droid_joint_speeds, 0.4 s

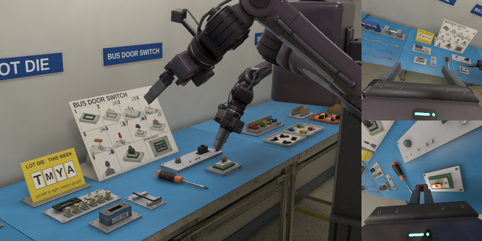R joints 52 72 -90 121 -31 -11 -28, 381 -148 998, 24 50 -83, -43 -71 -56, 10. L joints 113 147 -68 132 -83 34 -99, 255 462 1328, 73 -23 -64, -16 -97 16, 110. Torso joints 919. Base. Camera -199 1287 1510, 44 -86 -26, -89 -46 0

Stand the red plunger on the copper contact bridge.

[-0.14, 0.20, -0.14, -0.06, 0.51, 0.44, -1.96, 1.00, 0.00, 0.00, 0.00, 0.00, 0.00, 0.00, 0.00, 0.00, 0.000, 0.000, 0.000, 0.000]
